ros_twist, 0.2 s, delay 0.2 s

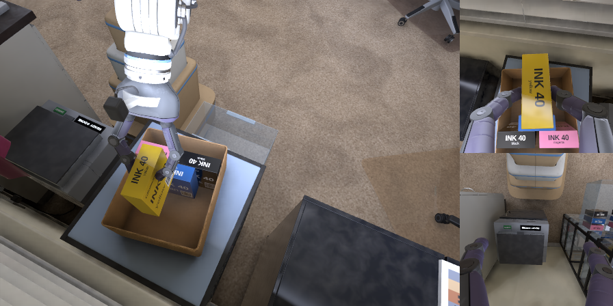R 282 13 617, 0 0 -100, 0 100 0, 126, tips 0 -74 146, 0 74 147. L 629 533 640, 56 12 -82, 20 -98 -1, 29, tips 0 23 146, 0 -23 147. Camera 736 716 1028, -44 -16 -88, -42 91 4

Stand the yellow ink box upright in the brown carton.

right_twist: {linear: {x: 0.000, y: 0.000, z: 0.000}, angular: {x: 0.00, y: 0.00, z: 0.00}}
right_gripper: {position: 0.126}
right_thumb: {thumb_x: 0.000, thumb_y: 0.000, thumb_z: 0.000}
right_index: {index_x: 0.000, index_y: 0.000, index_z: 0.000}
left_twist: {linear: {x: 0.008, y: -0.007, z: -0.003}, angular: {x: 0.00, y: 0.00, z: 0.00}}
left_gripper: {position: 0.015}
left_thumb: {thumb_x: 0.000, thumb_y: 0.000, thumb_z: 0.000}
left_index: {index_x: 0.000, index_y: 0.000, index_z: 0.000}
